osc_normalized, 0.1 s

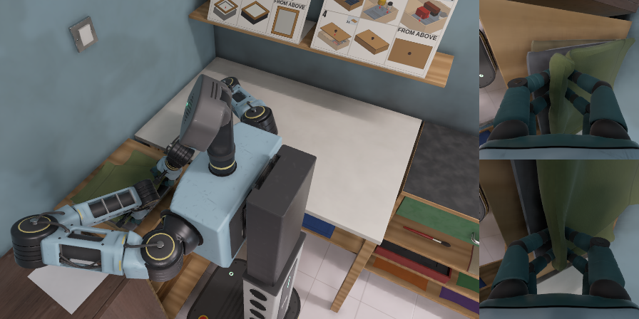R 393 -101 56, 52 0 -86, 86 0 52, 3, tips 18 -11 129, 19 9 129, -19 10 130, -19 -8 129. L 392 77 56, 52 0 -85, 85 1 52, 4, tips 19 13 129, 19 -8 128, -19 -8 128, -19 13 130. Base. Camera -263 458 1072, 33 -57 -75, -87 -49 -2

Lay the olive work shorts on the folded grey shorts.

[-0.005, 0.002, -0.007, 0.000, 0.000, 0.000, 1.00, 0.000, 0.000, 0.000, 0.000, 0.000, 0.000, 0.000, 0.000, 0.000, 0.000, 0.000, 0.000, -0.009, 0.004, -0.008, 0.000, 0.000, 0.000, 1.00, 0.000, 0.000, 0.000, 0.000, 0.000, 0.000, 0.000, 0.008, -0.006, 0.000, 0.000, 0.000, 0.000, 0.000, 0.000]
